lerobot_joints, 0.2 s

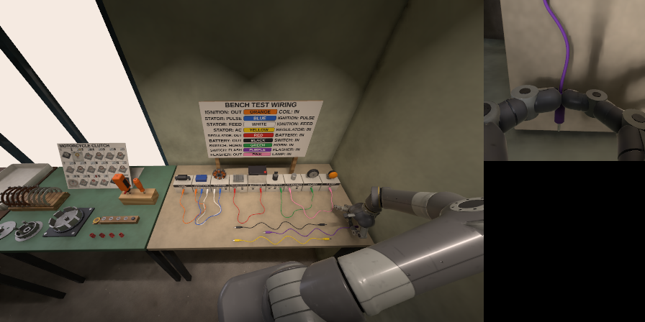R joints 94 58 38 99 -62 46 -32, 303 -515 47, 5 -1 -100, 98 -18 5, 0, tips 0 -15 158, 30 116 165, 0 6 160, -30 115 165. Torso joints 831. Base. Camera 20 137 907, 71 -17 -68, -23 -97 0
{"j1.pos": 94.3, "j2.pos": 57.8, "j3.pos": 38.1, "j4.pos": 98.7, "j5.pos": -61.8, "j6.pos": 46.2, "j7.pos": -32.1, "grip.pos": 0, "thumb_x.pos": 0.0, "thumb_y.pos": -15.3, "thumb_z.pos": 157.7, "index_x.pos": 30.3, "index_y.pos": 115.6, "index_z.pos": 164.8, "middle_x.pos": 0.0, "middle_y.pos": 6.2, "middle_z.pos": 159.9, "ring_x.pos": -30.3, "ring_y.pos": 114.8, "ring_z.pos": 165.4, "t1.pos": 831.4, "forward.pos": 0.0, "left.pos": 0.0, "turn_left.pos": 0.0}

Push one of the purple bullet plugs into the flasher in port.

{"j1.pos": 94.1, "j2.pos": 56.0, "j3.pos": 41.9, "j4.pos": 100.5, "j5.pos": -61.0, "j6.pos": 48.6, "j7.pos": -40.1, "grip.pos": 0, "thumb_x.pos": 0.0, "thumb_y.pos": -9.3, "thumb_z.pos": 154.7, "index_x.pos": 30.3, "index_y.pos": 118.1, "index_z.pos": 162.3, "middle_x.pos": 0.0, "middle_y.pos": -2.8, "middle_z.pos": 154.9, "ring_x.pos": -30.3, "ring_y.pos": 117.8, "ring_z.pos": 162.4, "t1.pos": 831.1, "forward.pos": 0.1, "left.pos": 0.0, "turn_left.pos": 0.0}
